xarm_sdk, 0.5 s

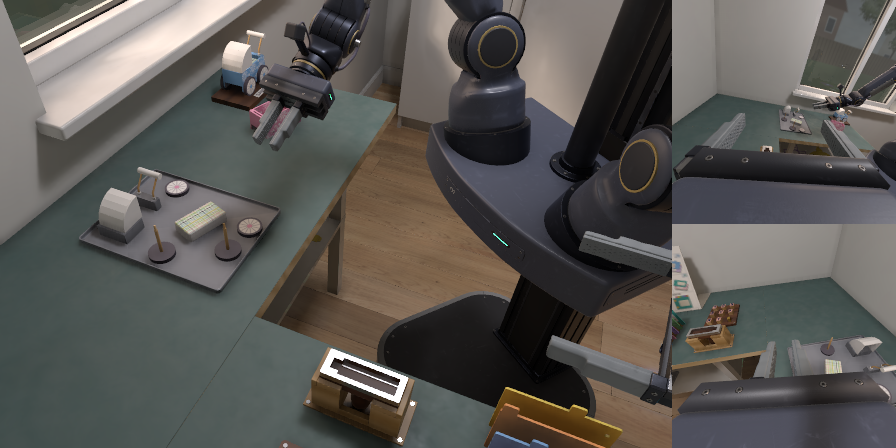R 484 -184 227, 75 49 -44, 55 -83 2, 22. L 386 329 359, 57 -82 -7, -81 -57 15, 110. Camera 721 500 724, -34 -64 -69, -89 45 3
right.set_servo_cartesian([484.3, -184.2, 227.1, 177.7, -63.9, 35.5])
right.set_gripper_position(169)
left.set_servo_cartesian([385.8, 329.2, 359.1, 115.6, -80.6, 9.4])
left.set_gripper_position(850)

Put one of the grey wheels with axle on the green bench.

right.set_servo_cartesian([582.8, -206.7, 181.0, 178.9, -45.6, 21.0])
left.set_servo_cartesian([385.8, 329.3, 359.1, 115.5, -80.6, 9.5])
